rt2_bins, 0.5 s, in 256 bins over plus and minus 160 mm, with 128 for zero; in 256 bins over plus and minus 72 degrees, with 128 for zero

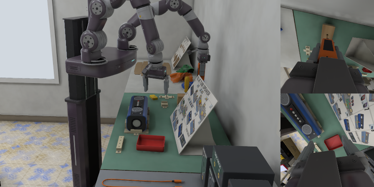R 370 -129 245, -1 17 -99, 100 0 -1, 94. L 486 373 225, 0 1 -100, 35 -94 -1, 46. Base. Camera 830 -1396 697, -37 87 -33, 92 40 1

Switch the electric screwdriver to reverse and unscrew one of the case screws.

0 160 208 132 158 128 128 0 114 87 180 128 128 151 157 128 128 128
